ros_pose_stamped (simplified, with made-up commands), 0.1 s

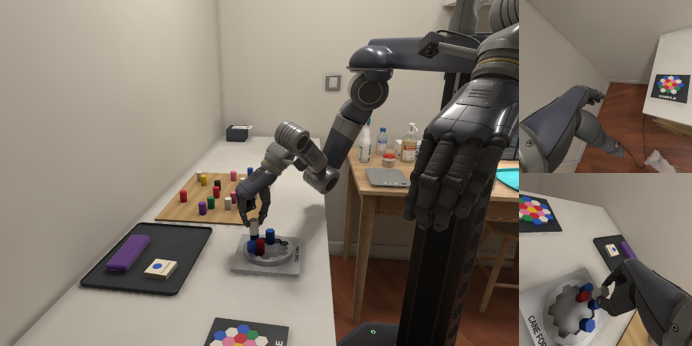R 484 -232 101, 0 0 -100, 96 -28 0, 9, tips 15 30 124, 15 61 126, 7 45 63, -10 42 56, -22 42 51. L 559 240 353, 0 0 -100, -100 0 0, 96, tips 15 12 123, 21 -106 124, 4 -106 125, -13 -107 122, -28 -104 102. Base. Camera 957 401 522, -58 -74 -34, -79 62 -1
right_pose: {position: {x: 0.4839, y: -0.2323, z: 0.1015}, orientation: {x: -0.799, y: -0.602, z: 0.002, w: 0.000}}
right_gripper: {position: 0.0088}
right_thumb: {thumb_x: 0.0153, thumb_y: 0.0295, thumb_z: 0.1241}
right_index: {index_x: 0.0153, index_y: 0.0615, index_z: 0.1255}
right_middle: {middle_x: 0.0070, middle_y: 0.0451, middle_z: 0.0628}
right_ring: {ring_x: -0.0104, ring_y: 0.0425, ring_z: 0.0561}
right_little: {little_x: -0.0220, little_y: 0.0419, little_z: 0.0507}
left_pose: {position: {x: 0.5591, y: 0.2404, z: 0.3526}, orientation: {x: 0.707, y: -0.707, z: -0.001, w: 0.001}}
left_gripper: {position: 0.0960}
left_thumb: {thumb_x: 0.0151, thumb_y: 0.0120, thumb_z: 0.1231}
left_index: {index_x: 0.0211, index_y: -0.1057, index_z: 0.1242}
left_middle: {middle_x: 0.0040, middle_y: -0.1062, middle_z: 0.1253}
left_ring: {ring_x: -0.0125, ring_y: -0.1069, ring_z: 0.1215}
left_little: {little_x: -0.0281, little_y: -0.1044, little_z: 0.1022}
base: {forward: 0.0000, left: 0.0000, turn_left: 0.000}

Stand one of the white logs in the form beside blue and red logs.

right_pose: {position: {x: 0.4844, y: -0.2313, z: 0.0983}, orientation: {x: -0.799, y: -0.602, z: 0.001, w: 0.000}}
right_gripper: {position: 0.0000}
right_thumb: {thumb_x: 0.0160, thumb_y: 0.0404, thumb_z: 0.1206}
right_index: {index_x: 0.0171, index_y: 0.0501, index_z: 0.1221}
right_middle: {middle_x: 0.0069, middle_y: 0.0452, middle_z: 0.0628}
right_ring: {ring_x: -0.0102, ring_y: 0.0423, ring_z: 0.0562}
right_little: {little_x: -0.0214, little_y: 0.0414, little_z: 0.0508}
left_pose: {position: {x: 0.5588, y: 0.2401, z: 0.3527}, orientation: {x: 0.707, y: -0.707, z: 0.000, w: 0.001}}
base: {forward: 0.0000, left: 0.0001, turn_left: 0.000}
